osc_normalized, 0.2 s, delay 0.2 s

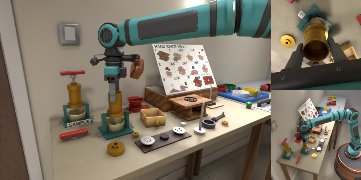R 440 654 153, 0 0 -100, 98 -20 0, 55. Camera -158 638 344, 96 -10 -27, -10 -99 1

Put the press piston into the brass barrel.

[-0.001, -0.002, 0.008, 0.000, 0.000, 0.000, -0.21]
